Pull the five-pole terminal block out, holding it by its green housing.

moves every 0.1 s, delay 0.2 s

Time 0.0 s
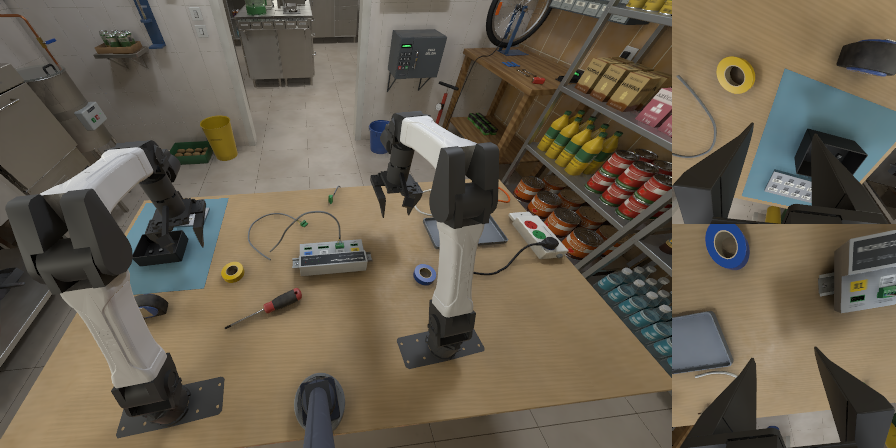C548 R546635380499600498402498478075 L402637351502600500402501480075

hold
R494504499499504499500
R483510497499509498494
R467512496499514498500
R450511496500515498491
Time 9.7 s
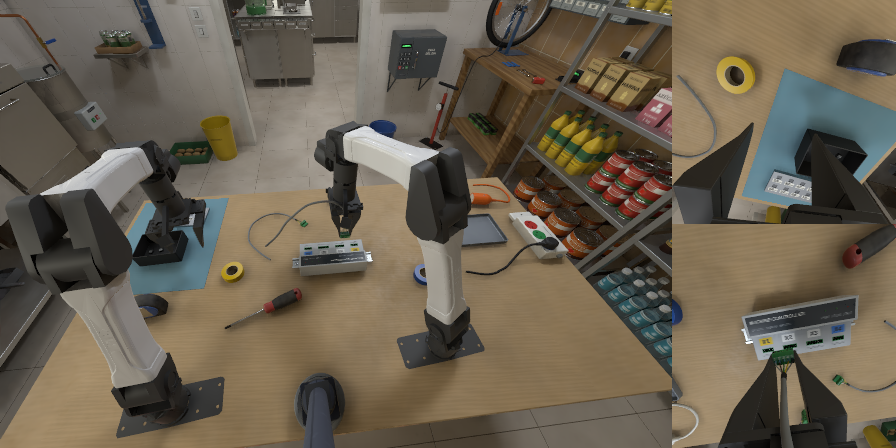C548 R509633361494600496403494478024 L402637351502600500402501480075

R540497551539494507500
R540497552539494506500
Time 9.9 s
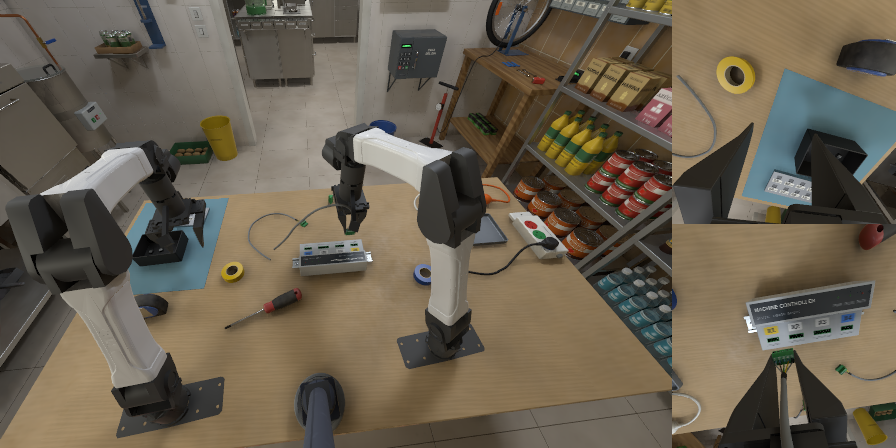C548 R514634365492599509403494477024 L402637351502600500402501480075

R538497551539493507500
R535495551539492507500
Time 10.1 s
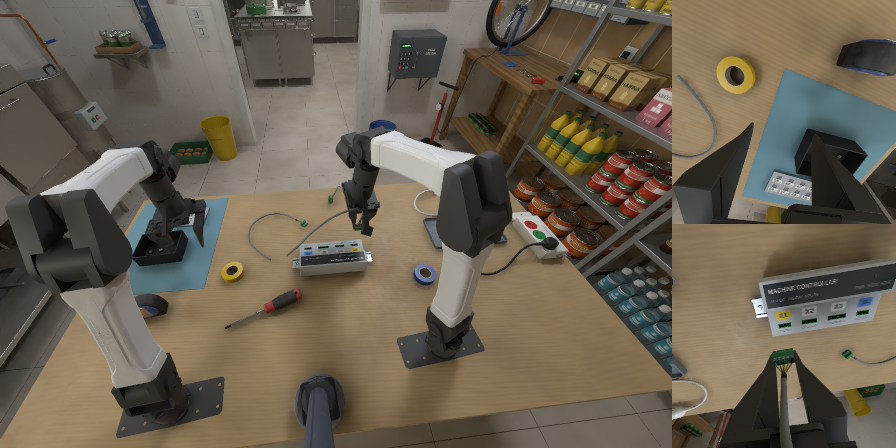C548 R521634370489597523403495475025 L402637351502600500402501480075

R531493551539493507500
R529491550539494507500
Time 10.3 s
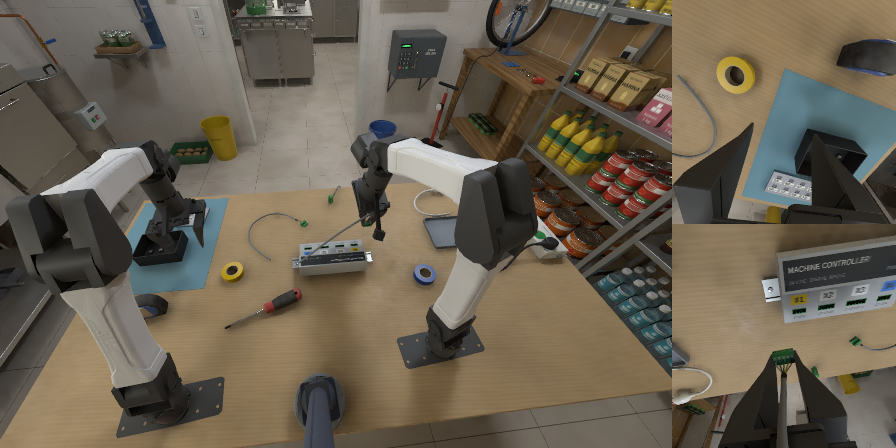C548 R527635375486592537404496473025 L402637351502600500402501480075

R531498548539496506500
R534510542537497506500
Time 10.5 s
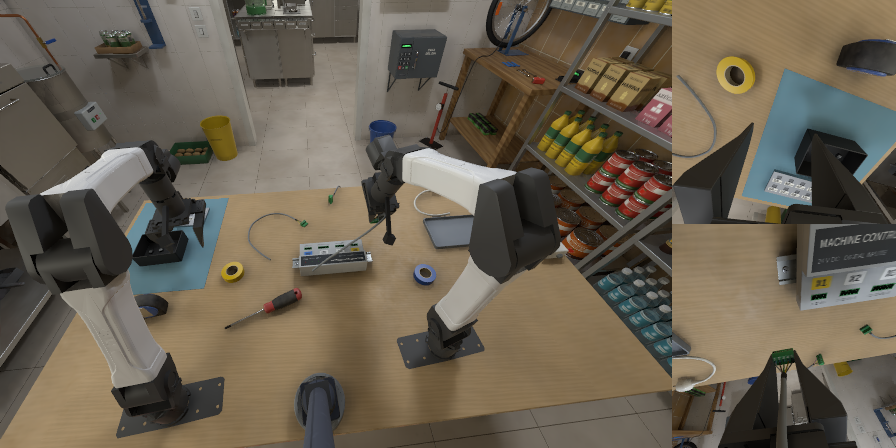C548 R533636379484586549404499471025 L402637351502600500402501480075

R529531528528498504500
R519547513518497502500
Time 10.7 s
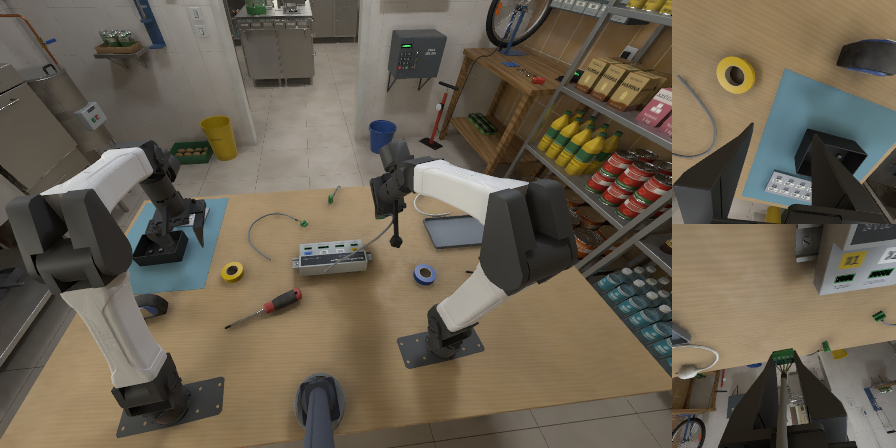C548 R538638384483577561404501472025 L402637351502600500402501480075

R507551504510496501500
R500548500505496501500
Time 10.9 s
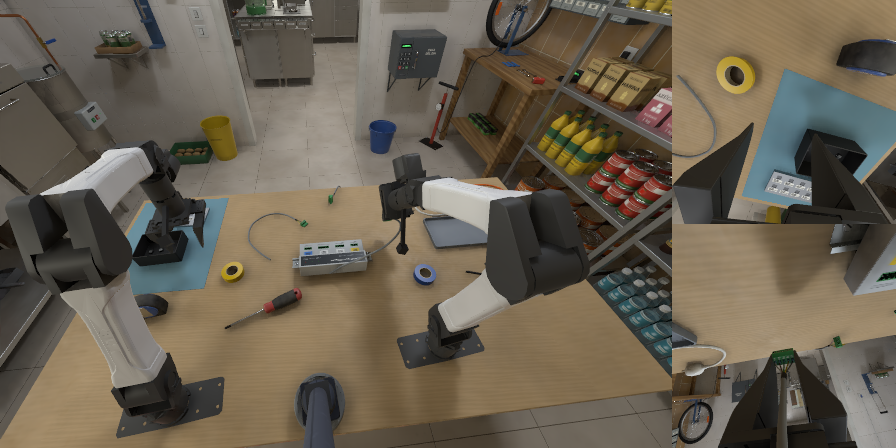C548 R543644385483573566404502473025 L402637351502600500402501480075

R498541499502496501500
R498532499500497500500
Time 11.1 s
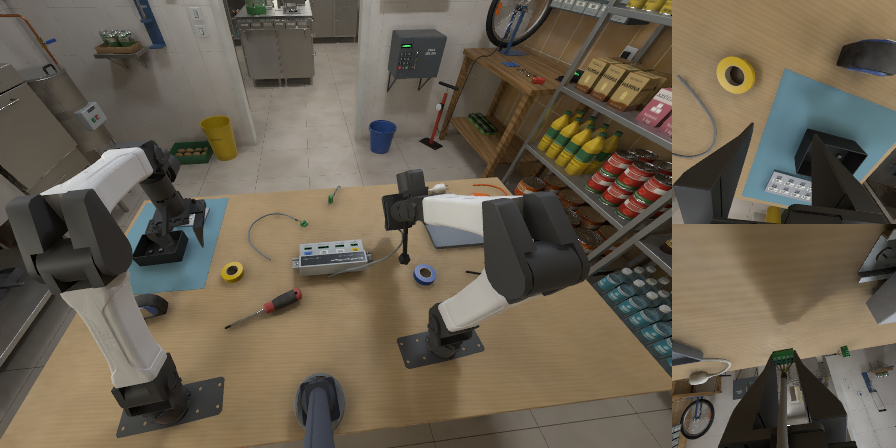C548 R544652383483572567404503472025 L402637351502600500402501480075

R498519500
hold
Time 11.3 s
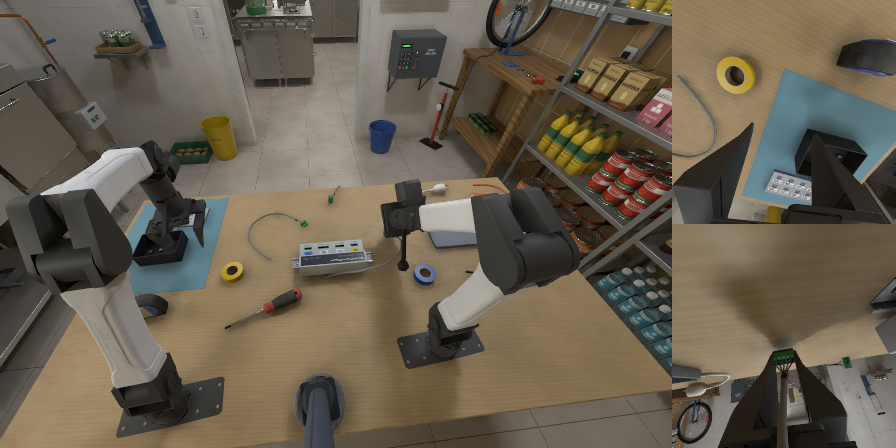C548 R544659382483573566404503471025 L402637351502600500402501480075

hold
hold
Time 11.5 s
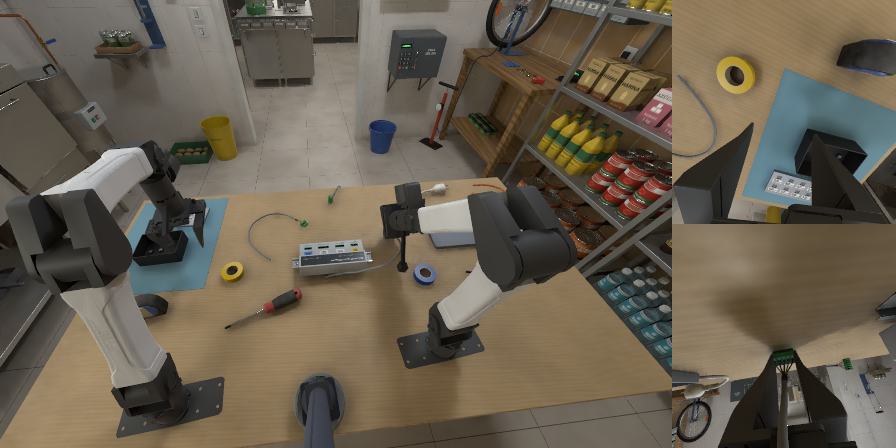C548 R544659383482571568404503471025 L402637351502600500402501480075

R499507498499499500500
R499503499499500500521
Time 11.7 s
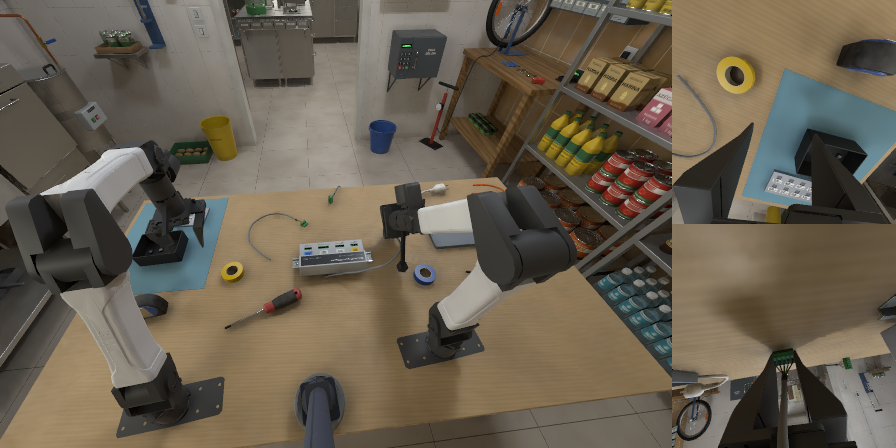C548 R544659384482571568404504471025 L402637351502600500402501480075

R499502499
R499502499
hold
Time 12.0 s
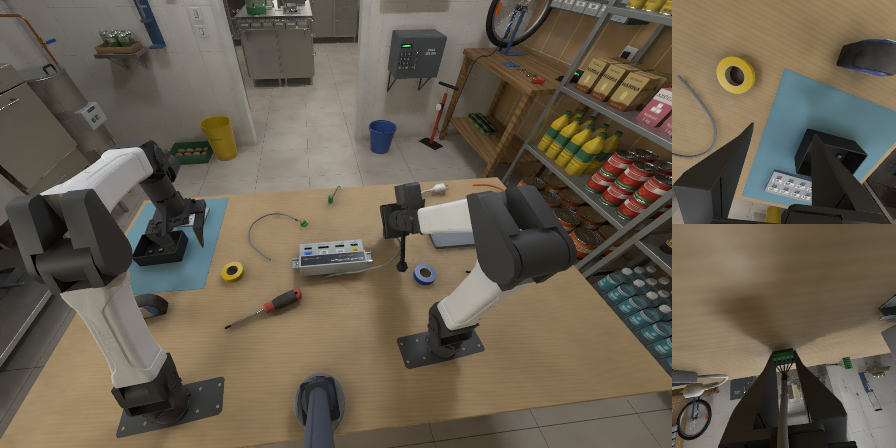C548 R544659384482571568404504471026 L402637351502600500402501480075

hold
hold
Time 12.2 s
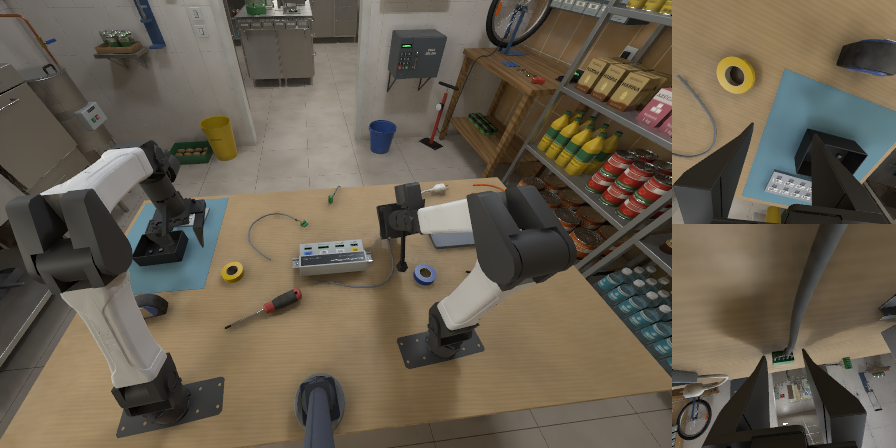C548 R544659384482571568404504471046 L402637351502600500402501480075

R499501498499499500500
R500495492496492500500
R501487485493486499500
R502473482492484499500
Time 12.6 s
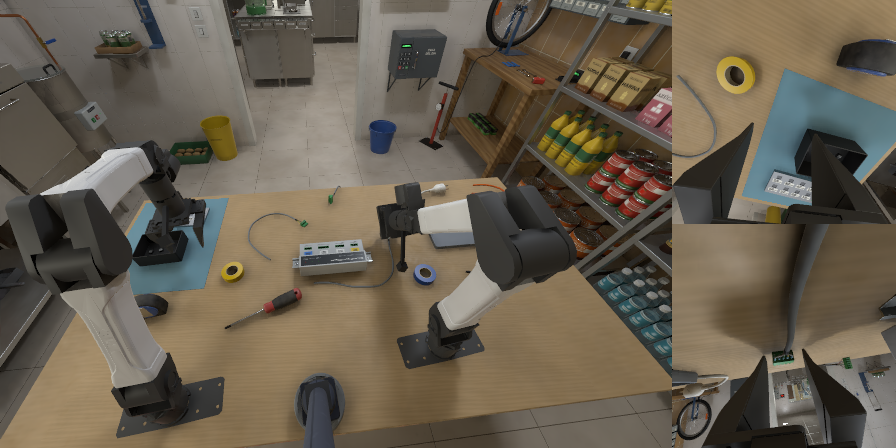C548 R544659384482571568404504471046 L402637351502600500402501480075

R503456485494486500500
R500438495500489501500
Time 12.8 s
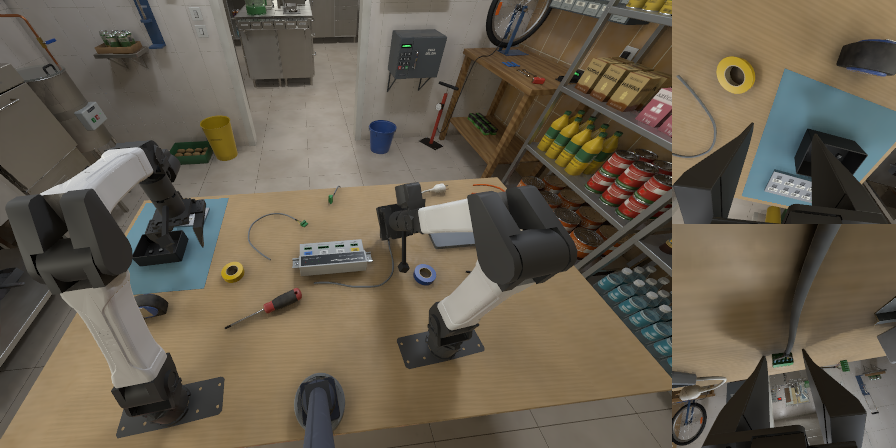C548 R545658381479574564406503466046 L402637351502600500402501480075

R497429504505492502500
R496434507506495502500
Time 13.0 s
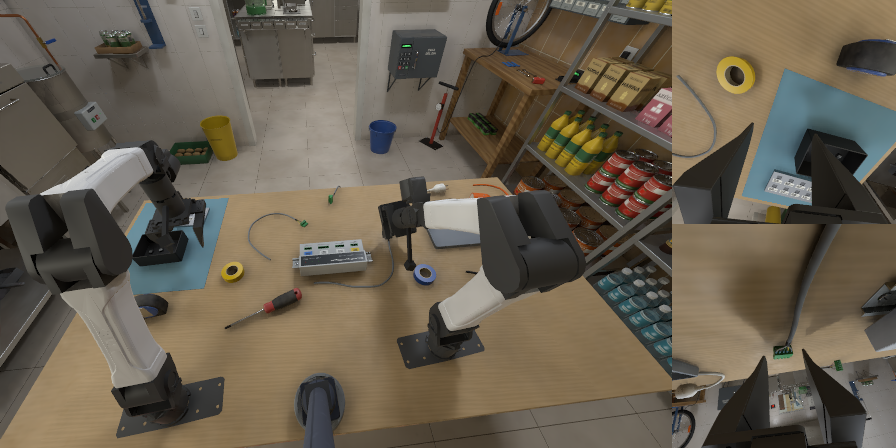C548 R545653381477574563407503462046 L402637351502600500402501480075

R497447506505496501500
R499466502
